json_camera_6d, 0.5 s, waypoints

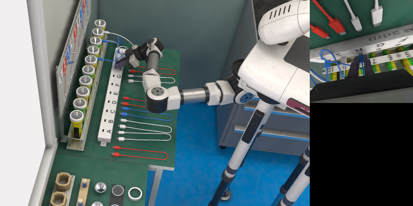R -180 -189 2068, -82 33 48, -9 74 -67, 15. Base. Camera 2285, 12 -65 -75
{"arm": {"position": [-0.180, -0.189, 2.068], "rotation": [0.571, 0.585, 0.576, -0.089, 0.741, -0.665], "gripper": 0.015}, "base": [0.000, 0.000, 0.000]}

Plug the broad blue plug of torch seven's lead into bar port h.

{"arm": {"position": [-0.182, -0.179, 2.079], "rotation": [0.575, 0.585, 0.572, -0.087, 0.739, -0.668], "gripper": 0.000}, "base": [-0.001, 0.000, 0.000]}
